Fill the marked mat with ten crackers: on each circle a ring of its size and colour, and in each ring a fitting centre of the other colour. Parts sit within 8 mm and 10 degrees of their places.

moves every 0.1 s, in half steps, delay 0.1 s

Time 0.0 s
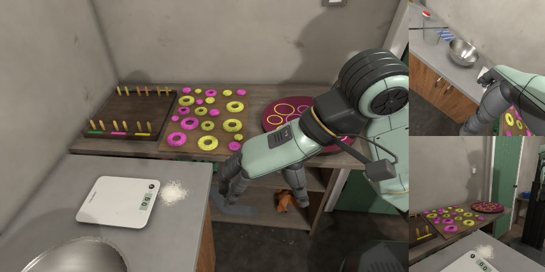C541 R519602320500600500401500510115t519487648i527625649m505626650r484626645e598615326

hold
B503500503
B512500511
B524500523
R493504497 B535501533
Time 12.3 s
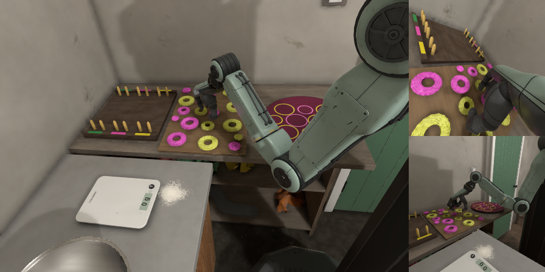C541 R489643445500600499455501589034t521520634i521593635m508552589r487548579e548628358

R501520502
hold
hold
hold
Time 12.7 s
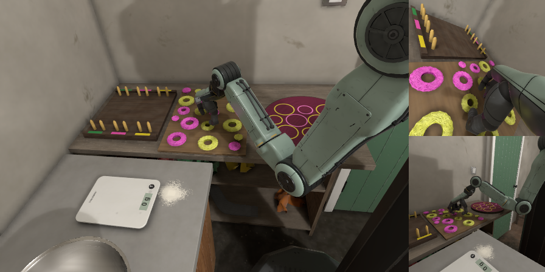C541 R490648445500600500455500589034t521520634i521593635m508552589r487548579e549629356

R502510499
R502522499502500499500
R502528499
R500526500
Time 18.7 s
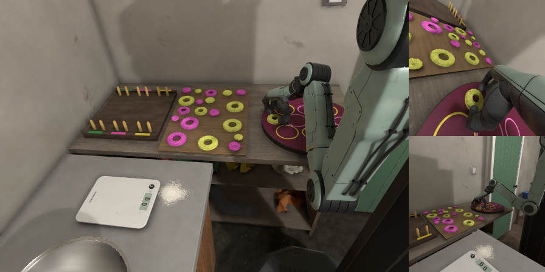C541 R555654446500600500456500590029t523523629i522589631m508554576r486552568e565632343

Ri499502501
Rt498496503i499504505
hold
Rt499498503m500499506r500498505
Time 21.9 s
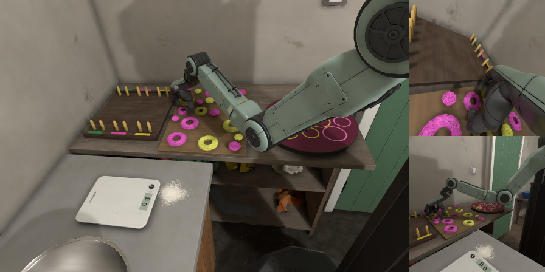C541 R464652474500600500440500580035t521519634i521593636m508552589r487548580e532614383

R502510503
R504520502
R503520500
R500514500
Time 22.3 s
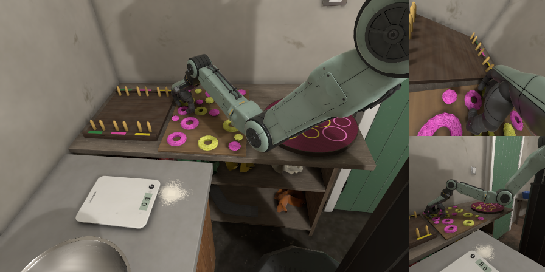C541 R465655474500600500440500580035t521519634i521593636m508552589r487548580e532614382

R500508500
R500506500
R500504500
R500502500499500498500
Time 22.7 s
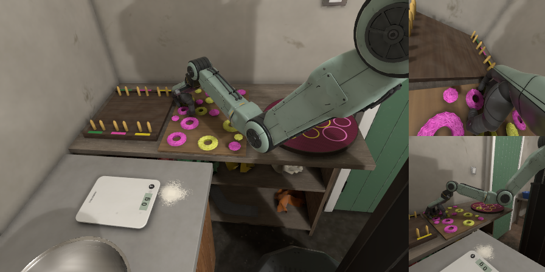C541 R464657475500600500440500580035t521519634i521593636m508552589r487548580e533615382

Rt500501500i500500499
hold
Rt500502497i500498497
Rt501505495i501495496
Rt502508495i502492496
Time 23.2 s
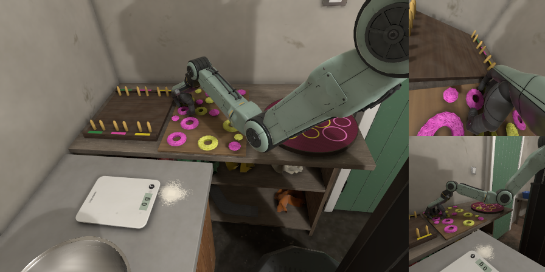C541 R465657475500600500440501580033t521520633i521592634m508552589r487548580e532614382

Rt501510497i501490498
Rt500499503i500500501r500500499
Rt499501502i500498500m500500497r500501497
Rm500500496r500500496
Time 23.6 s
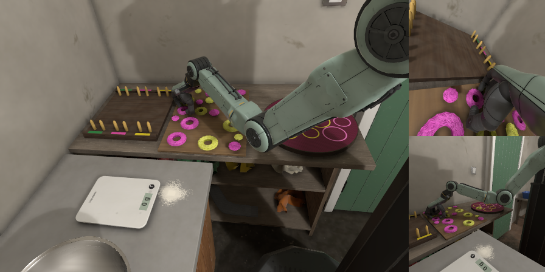C541 R464657475500600500440500580027t522524630i522588632m508552589r487548580e532614382

Rt500502499
Ri500498499m500500496r500500497
Rm500500496r500501497
Rt500503498i500497498r500501497
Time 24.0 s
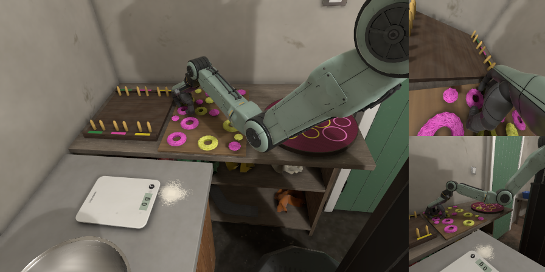C541 R464657475500600500440500580028t521524631i522588631m508552585r487548576e532614382

R500500500t501504497r500501498
R500494500
R502482499
R509464499i501495499m500501498r500501498
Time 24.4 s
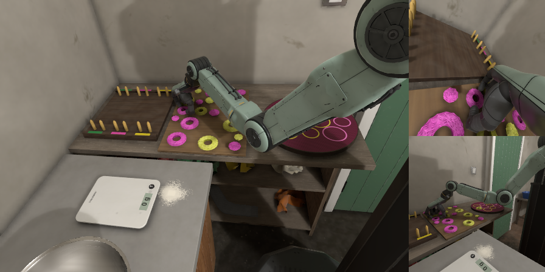C541 R465657475500600500440501580028t522524629i522589631m508552582r486550573e532614382

R521452495t500505498i501493498m500501497r500501497
R550454487500502500500
R577462480t500506498i501492498m500500497r500501497
R593476476
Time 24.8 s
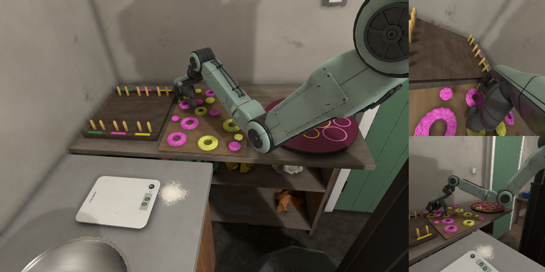C541 R473647473500600500441500581028t522524629i522589631m508553579r486551570e537617380

R598488475500502500500
R599498474m500501498
R601502473
R601502473
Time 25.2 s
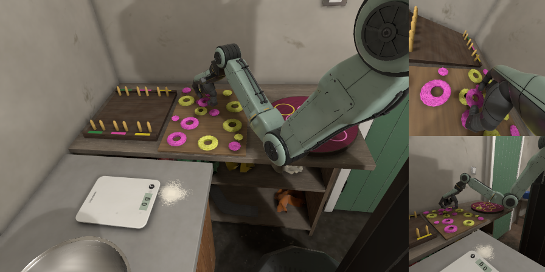C541 R491644468499600501442499581028t522524629i522589631m508554577r486552568e546623374

R601502473496502498500
R599502474
R600502476499502498500
R602500475
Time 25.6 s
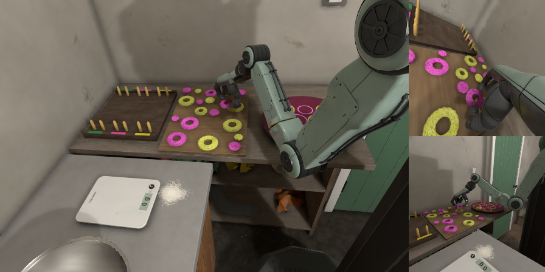C541 R514644462500600500443500582028t522524629i522589631m508554576r486552568e555627366

R601500473
R599502474499502498500
R602502475
R602502475
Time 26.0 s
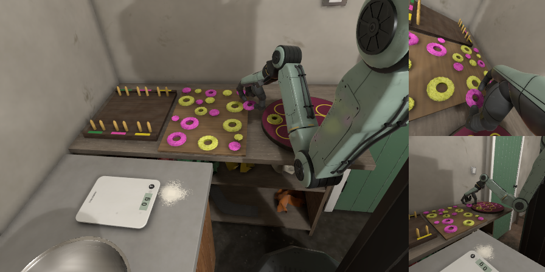C541 R536644456500600501444499583028t522524629i522589631m508554576r486552568e563630359

R601502473497502500500
R599500474
R602500475499502498500
R602502475
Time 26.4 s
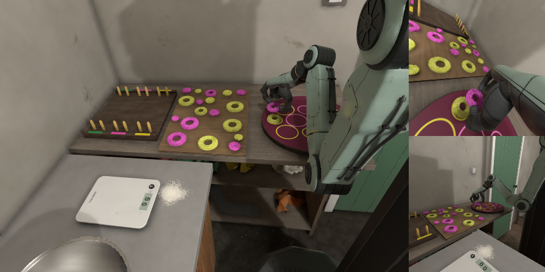C541 R558644450499600501445499583028t522524629i522589631m508554576r486552568e568631354

R602502475499502498500
R600500476
R602500475t499506499r500500499
R602502475499502498500
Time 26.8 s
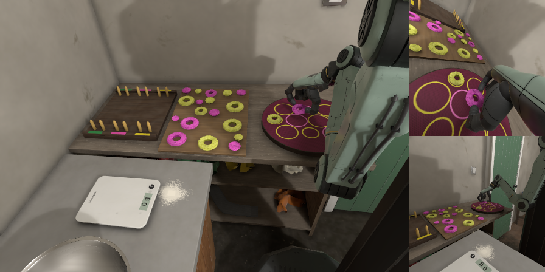C541 R580644445499600501446499584028t522524629i522589631m508554576r486552568e573631353

R600502476
R599504474
R595510475497502500500
R575516481
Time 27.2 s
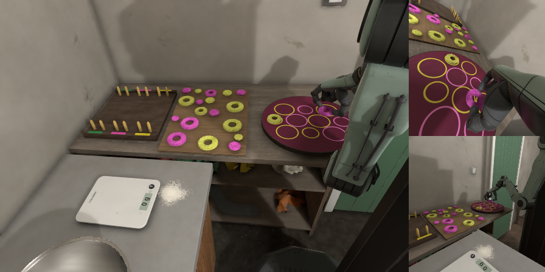C541 R605645438499600501446499584029t521524630i522588631m508554576r486552567e582629355

R555520488498502497500
R531518493
R514512495
R504506499
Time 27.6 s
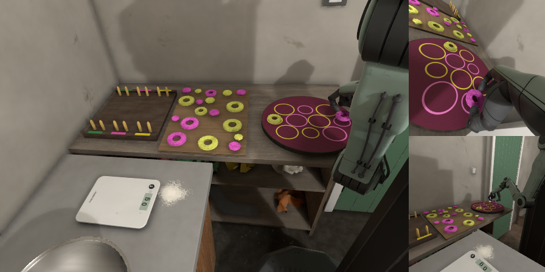C541 R615648435499600500447500585029t521524630i522588631m508554576r486552567e584629355

hold
R500500500
hold
R500502500
R500510500
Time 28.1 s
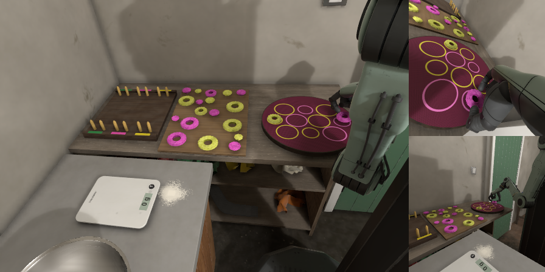C541 R616649435500600500447500585029t521524630i522588631m508554576r486552567e584629355

R498518501
R497518500
R499514498503500500500
R500510500
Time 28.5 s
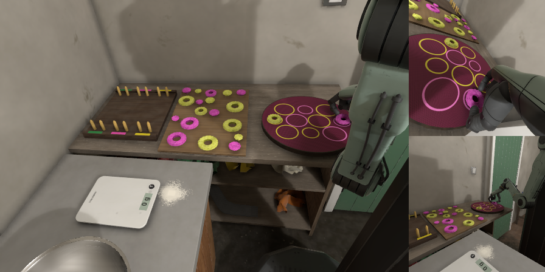C541 R616652435500600500447500585029t521524630i522588631m508554576r486552567e583629354

R500506500500500500500
R500504500
hold
hold
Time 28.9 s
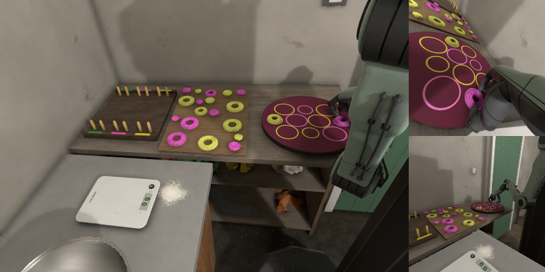C541 R616654435500600500447500585029t521524630i522588631m508554576r486552567e583629353

Rt500505498i501495498
Rt500502500i500498500
Rt500499500i500501500
hold
Rt500498500
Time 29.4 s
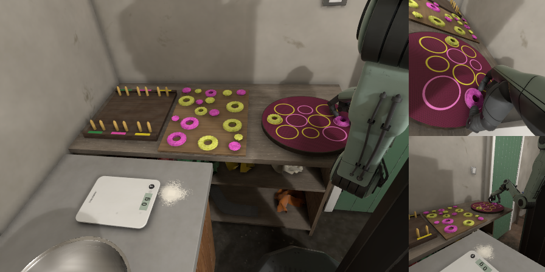C541 R616654435500600500447500585029t521524630i522588631m508554576r486552567e583629353

Ri500502500
Rt499496503i499503504
Rt498496505i499504505m500499502r500499502
Rt499498504m500499506r500498506
Rm500500507r500497509
R500498500t500501500m500500507
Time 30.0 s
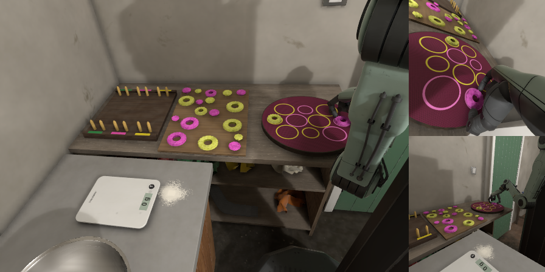C541 R616654435500600500447500585036t520519634i521593635m508553578r486550569e583629353

R500488500t501500500m500499506r500499505
R497476502m500499505
R484466509i500499500m500499504r500500502
R467462519r500500502
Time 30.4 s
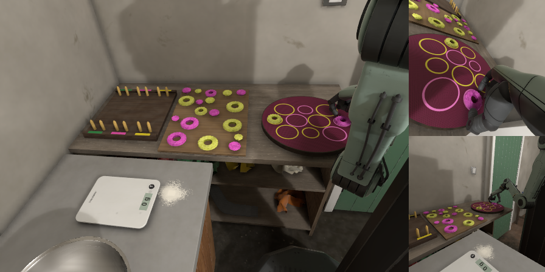C541 R616651436500600500447500585035t521519634i521593636m508553586r486548577e583629354

R440470533t500501499m500500502
R419480548
R408488553500498500500r500500501
R408494553
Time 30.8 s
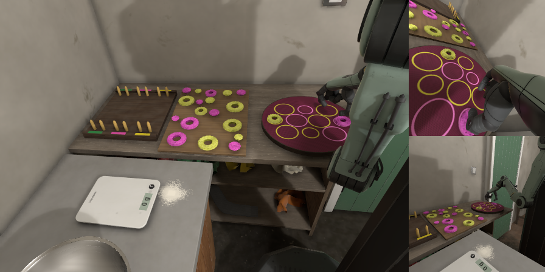C541 R603645443500600500447500585034t521520634i521593636m508552589r486548579e581629357

R409498552
R409500552
R409500552501498502500
R408500553
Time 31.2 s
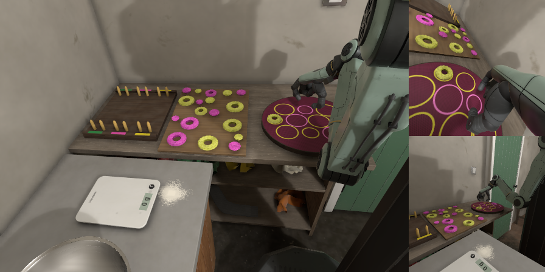C541 R583644454501600499447501585033t521520633i521592636m508552589r486548580e576628362

R409500555
R410500553
R409500552
R409500552504498502500
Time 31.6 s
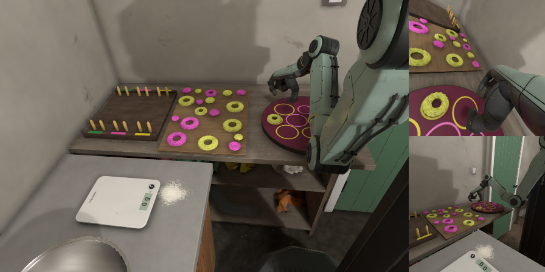C541 R562644466501600499446501584033t521520633i521592636m508552589r486548580e570626369

R409500552
R409500552
R408500553
R409500555500498500500
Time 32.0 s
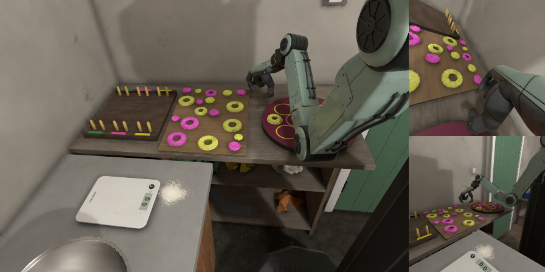C541 R542644478500600500445500584033t521520633i521592636m508552589r486548580e564623378

R410500553
R410500553
R409500552
R408500553
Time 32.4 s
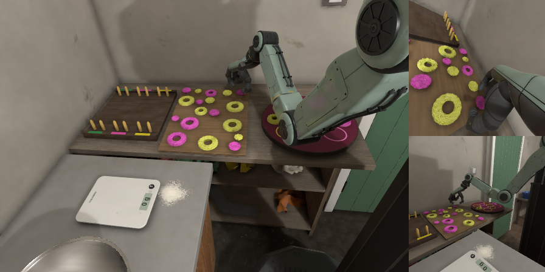C541 R522644490501600499445501583033t521520633i521592636m508552590r486548580e555616389

R410506553504498502500
R414514551
R433526540503500500500
R454532528
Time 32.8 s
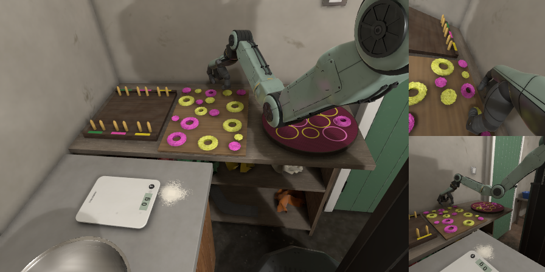C541 R501646501500600499444501583033t521520633i521592636m508552590r486548580e546607399

R476528514
R492520506
hold
hold
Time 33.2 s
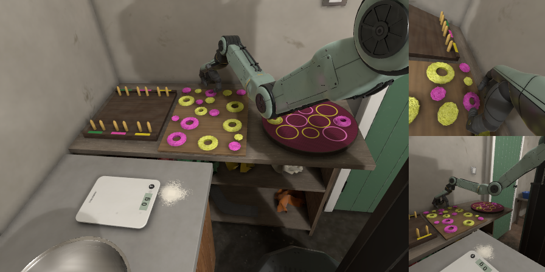C541 R494652505501600500444501583033t521520633i521592636m508552590r486548580e542603402

hold
hold
R501512502
R501522502
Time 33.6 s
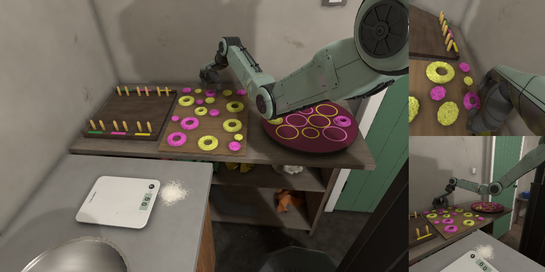C541 R495652505500600500444500583033t521520633i521592636m508552590r486548580e542603402

R501522502
R501516502
R500512500
R499506498
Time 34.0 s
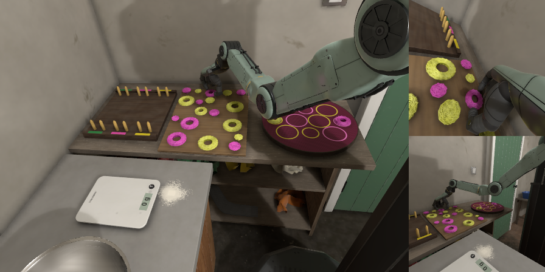C541 R495656506500600500444500583033t521520633i521592636m508552590r486548580e542603402

hold
Ri500501500
R500502500
hold
Rt500501497i500499497
Rt501505495i501495495
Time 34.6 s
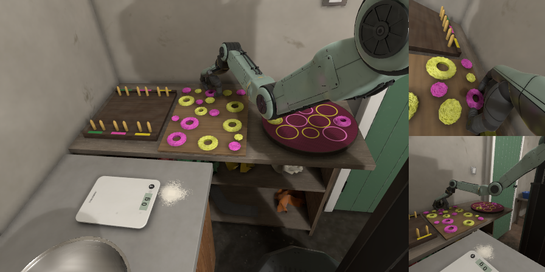C541 R495657506500600500444500583033t521520633i521592635m508552590r486548580e542603402

Rt501508496i501492496
Rt501506499i501494499
Rt500499502i500500501m500500499r500500499
Rt500501502i500499500m500500497r500501497
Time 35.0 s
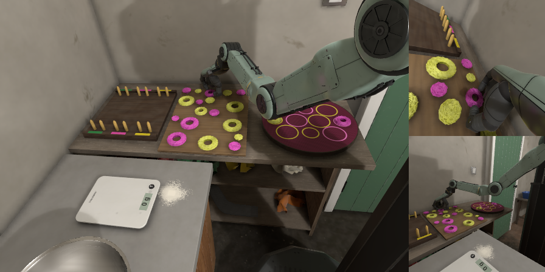C541 R495657506500600500444500583027t522524630i522588631m508552590r486548580e542603402

Rm500500496r500500496
Rt500502500i500498499m500500496
Rt500502499m500500496r500500497
Rm500500496r500501497
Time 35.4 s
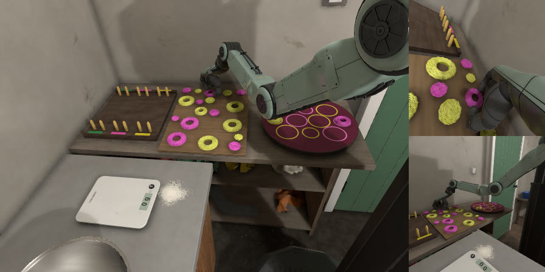C541 R495657506500600500444500583028t521524631i522588631m508552586r486548576e542603402

hold
Rt501503497i501497498r500501498
R500494500
R502482499t501505498i501495499
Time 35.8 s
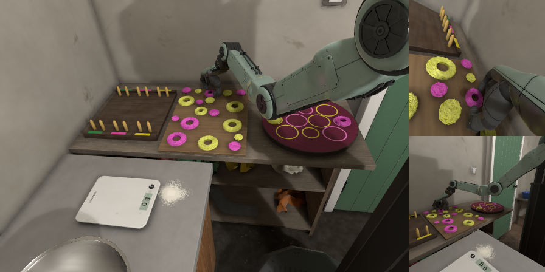C541 R495657506500600500444500583027t521524630i522588631m508553582r486549573e542603402

R507466495m500500499r500500499
R519454489t500505499i501493499m500501498r500501498
R544452479t500506498i501493498m500501497r500501497
R566460468
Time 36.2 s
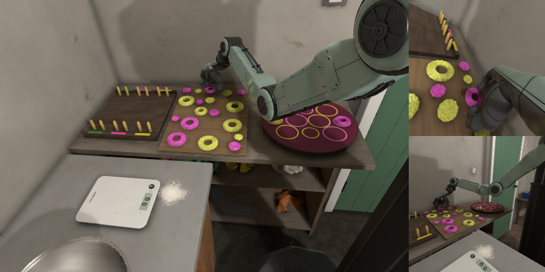C541 R497650505500600501444500583027t522524629i522588631m508553581r486550572e543604401

R582474460t501507498m500500497r500501498
R589486457
R591496455
R591500455
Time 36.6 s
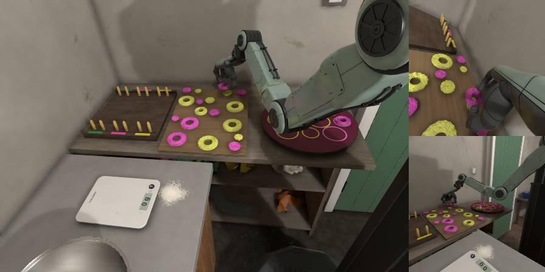C541 R514644496500600501444499583027t522525629i522588631m508553577r486551569e552612393

R591502455
R591502455t500507498m500501499r500500499
R591500455
R591500455
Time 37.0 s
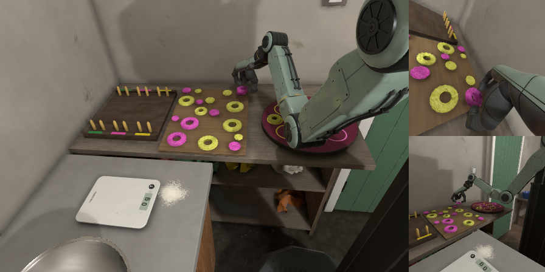C541 R533644486500600501444499583028t522525629i522588631m508554577r486552568e561619384

R591502455
R591502455
R591500455
R591500455
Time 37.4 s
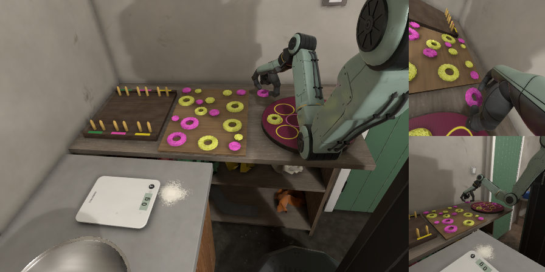C541 R553644476500600501444499583028t522525629i522588631m508554576r486552568e568623376

R591500455
R591502455
R591506455
R586512459
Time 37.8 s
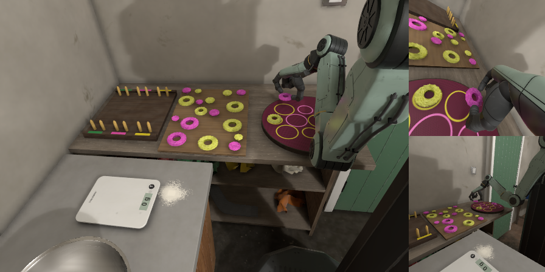C541 R573644466500600501444499583028t522525629i522588631m508554576r486552568e574626369

R567522467
R547528479
R524530488
R508528497
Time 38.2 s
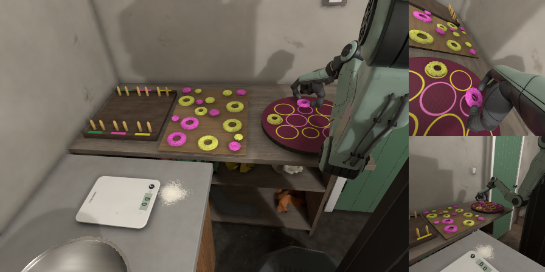C541 R588648459500600501444499583028t522525629i522588631m508554576r486552568e578627365

R500522500
R500514500
R500508500
R500504500
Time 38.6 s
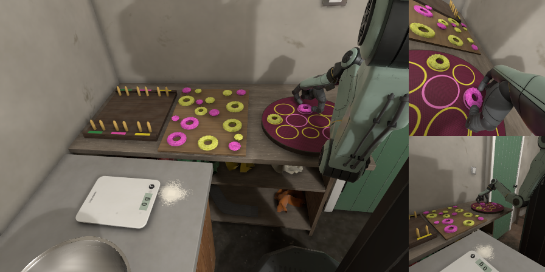C541 R589653458500600500444500583028t522525629i522588631m508554576r486552568e578628363

R500502500
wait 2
Rt500503499i501496499
Rt500501500i500499500
Rt500499500i500501500
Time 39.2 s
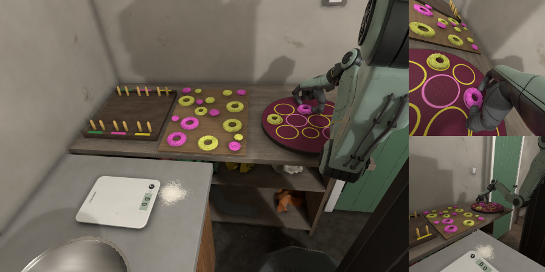C541 R589654459500600500444500583028t522525629i522588631m508554576r486552568e578628363

hold
Rt500498500i500502500
Rt500498500
Rt498496503i499505505
Ri499504505m500499503r500499503
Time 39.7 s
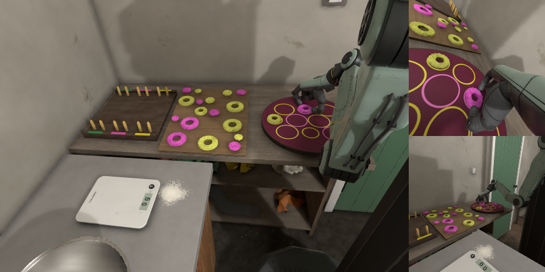C541 R589654459500600500444500583031t522523629i522590631m508554576r486552568e578628363

Rt499498503i499502503m500499507r500499506
R500500500t500499502r500499506
R500494500t500500502m500500507r500499506
R500484500t500500501m500499504r500498504
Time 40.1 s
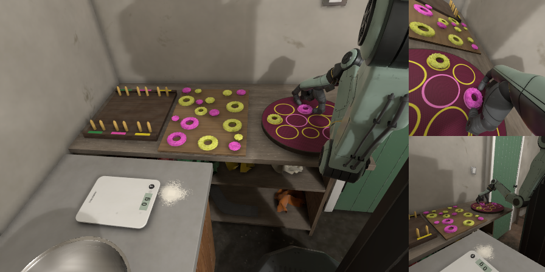C541 R589654459500600500444500583035t521519633i521593635m508553582r486550573e578628363

R491470501500494500500i500499500m500499504r500499503
R472462502500486500500m500500503r500499503
R443464506500478500500m500500503
R414474509500472500500
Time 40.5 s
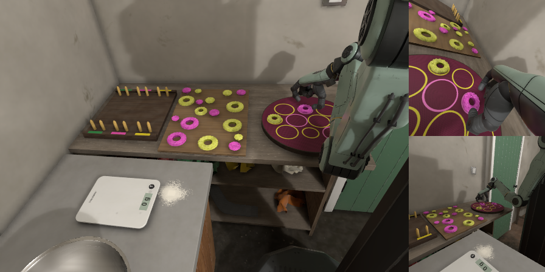C541 R587648459500600501440500580034t521519634i521593635m508552587r486549577e578627366

R399484513498468501500r500500501
R394494513498466501500m500500501
R392498513500466500500
R392498513501466502500
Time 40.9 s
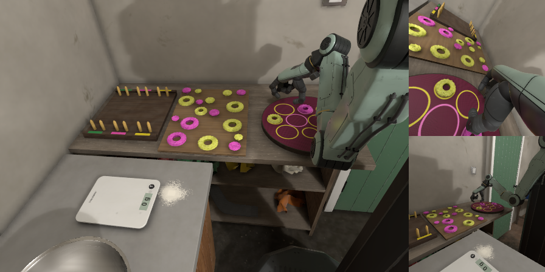C541 R565644461501600500423501563034t521519634i521593635m508552589r486548579e574625371

R393500512500466503500
R393500512500468503500
R393500512501468502500
R393500514501466502500
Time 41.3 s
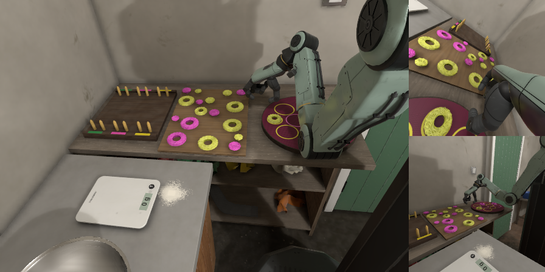C541 R538644464501600500408501538034t520519634i521593635m508552590r486548579e565621380

R393500514501466502500
R393500512501468502500
R393500512501468502500
R392500513501466502500
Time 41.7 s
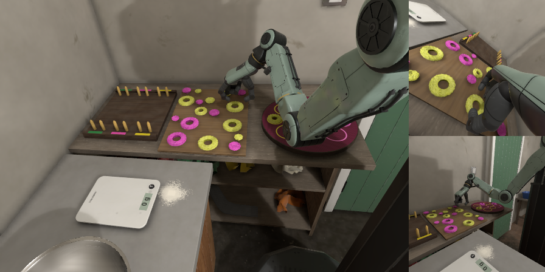C541 R517644467501600500401501516034t520519634i521593635m508552590r486548579e558617387

R393504514500466503500
R394510513500468503500
R408518511501472502500
R430528508501476502500
